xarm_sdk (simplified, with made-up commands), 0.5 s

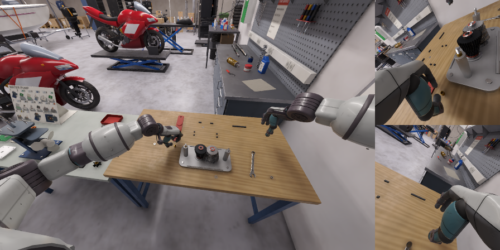R 692 -365 178, 0 -1 -100, 99 -17 1, 68, tips 21 13 153, 34 102 155, 9 102 154. L 634 158 28, 1 -1 -100, -75 66 -1, 9, tips 24 -37 133, 26 -80 136, 9 -54 93. Base. Camera 158 10 670, 71 9 -70, 12 -99 0
right.set_servo_cartesian([692.4, -364.8, 178.3, 179.7, 0.5, 80.1])
right.set_gripper_position(488)
right.move_thumb(21.1, 13.2, 153.3)
right.move_index(34.2, 101.7, 154.7)
right.move_middle(9.2, 102.3, 154.4)
left.set_servo_cartesian([634.1, 157.9, 28.4, -179.5, 0.1, -131.7])
left.set_gripper_position(66)
left.move_thumb(23.6, -37.1, 133.2)
left.move_index(26.3, -79.6, 135.7)
left.move_middle(8.9, -54.0, 92.9)
base.move(0.0, 0.0, 0.0)

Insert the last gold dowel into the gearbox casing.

right.set_servo_cartesian([692.2, -364.9, 178.6, 179.7, 0.5, 80.1])
right.set_gripper_position(493)
right.move_thumb(21.2, 13.1, 153.3)
right.move_index(34.2, 101.9, 154.7)
right.move_middle(9.1, 102.4, 154.5)
left.set_servo_cartesian([631.8, 154.2, 20.3, -179.3, 0.0, -131.6])
left.set_gripper_position(65)
left.move_thumb(23.5, -37.1, 133.2)
left.move_index(26.3, -79.6, 135.6)
left.move_middle(8.9, -54.0, 92.6)
base.move(-0.1, -0.1, 0.0)
